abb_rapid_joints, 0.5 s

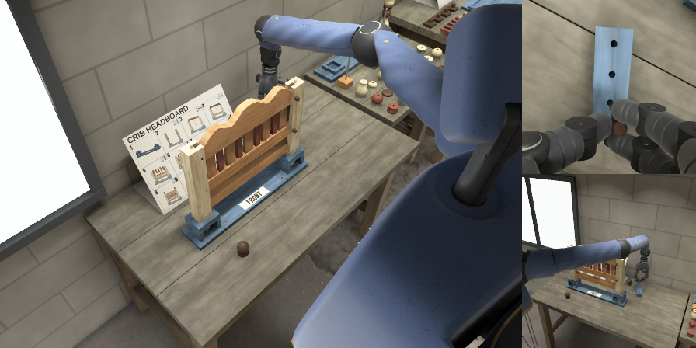R joints 85 24 -110 40 -73 17 -15, 1006 -371 806, -3 5 -100, -56 83 6, 0, tips 0 -9 177, 15 11 178, -15 10 178. Torso joints 731. Base. Camera -76 416 1889, 55 -39 -74, -57 -82 1
MoveAbsJ [85.5,23.7,-109.8,39.6,-73.0,16.8,-15.5], vmax, fine, tool0;
g_MoveTo 0.0;
Set_thumb [0.0,-8.5,176.6];
Set_index [15.2,11.5,177.8];
Set_middle [-15.2,10.1,178.0];
Set_torso [731.4];
Set_base [0.0,0.0,0.0];

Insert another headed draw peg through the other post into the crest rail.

MoveAbsJ [90.4,34.4,-105.0,60.8,-69.9,9.2,-4.6], vmax, fine, tool0;
Set_thumb [0.0,-5.1,174.9];
Set_index [15.2,9.4,176.7];
Set_middle [-15.2,7.5,176.9];
Set_torso [732.6];
Set_base [0.0,-0.1,0.0];
